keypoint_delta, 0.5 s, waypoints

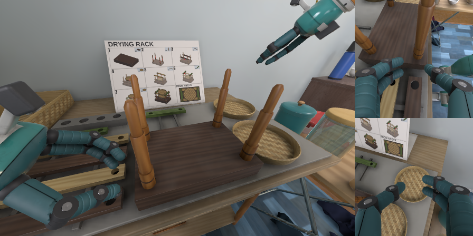R 280 46 418, -38 76 52, 81 0 59, 29, tips 0 -24 146, 12 23 147, -12 23 147. L -103 173 108, 69 67 25, 33 1 -94, 37, tips 0 27 145, 12 -26 146, -12 -26 146. Base. Head -16 33. Camera 264, 0 55 84, 100 0 0

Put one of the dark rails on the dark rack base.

R500501500497499498504499503t500500500i500500500m500500500 L451456566393568464400569457t500499500i500500500m500501500 B500500500
